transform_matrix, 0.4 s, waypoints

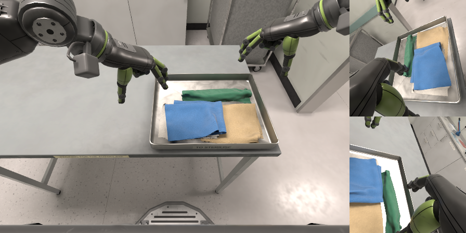R 468 -235 1039, 1 1 -100, 59 81 2, 96, tips 15 -11 123, 24 103 125, 6 105 125, -10 40 66, -22 39 59. L 391 78 1017, 0 0 -100, -47 88 -1, 96, tips 15 10 124, 24 -104 125, 7 -106 125, -10 -40 66, -21 -39 59. Base. Head 0 55. Camera 95 -1 1328, 57 0 -82, 0 -100 0
right matrix: -0.807 0.590 0.013 0.468 0.590 0.807 0.009 -0.235 -0.006 0.015 -1.000 1.039; gripper: 0.096; thumb: 0.015 -0.011 0.123; index: 0.024 0.103 0.125; middle: 0.006 0.105 0.125; ring: -0.010 0.040 0.066; little: -0.022 0.039 0.059
left matrix: -0.880 -0.474 0.004 0.391 -0.474 0.880 -0.005 0.078 -0.001 -0.006 -1.000 1.017; gripper: 0.096; thumb: 0.015 0.010 0.124; index: 0.024 -0.104 0.125; middle: 0.007 -0.106 0.125; ring: -0.010 -0.040 0.066; little: -0.021 -0.039 0.059
base: 0.000 0.000 0.000
head: 0.000 0.958

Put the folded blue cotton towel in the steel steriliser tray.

right matrix: -0.663 0.748 0.015 0.441 0.749 0.663 0.007 -0.252 -0.005 0.016 -1.000 1.054; thumb: 0.015 -0.012 0.123; index: 0.024 0.106 0.124; middle: 0.006 0.106 0.125; ring: -0.010 0.040 0.065; little: -0.021 0.040 0.059
left matrix: -0.712 -0.702 0.004 0.391 -0.702 0.712 -0.005 0.146 0.000 -0.006 -1.000 1.031; thumb: 0.015 0.011 0.123; index: 0.024 -0.106 0.124; middle: 0.007 -0.107 0.125; ring: -0.010 -0.040 0.065
